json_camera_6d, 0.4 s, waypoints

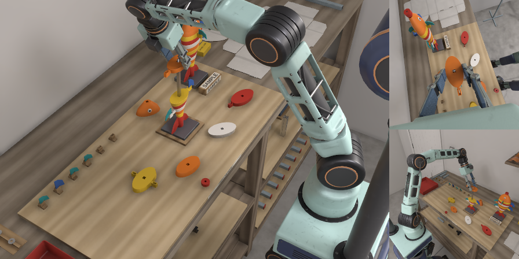R -50 -201 1381, 24 35 90, 84 38 -38, 48. Base. Camera 1121, 0 -71 -70
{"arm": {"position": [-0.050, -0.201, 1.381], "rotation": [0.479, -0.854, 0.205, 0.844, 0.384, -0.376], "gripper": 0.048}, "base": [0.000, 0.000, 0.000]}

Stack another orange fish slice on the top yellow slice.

{"arm": {"position": [-0.050, -0.153, 1.427], "rotation": [0.465, -0.861, 0.205, 0.851, 0.371, -0.373], "gripper": 0.043}, "base": [0.000, 0.000, 0.000]}
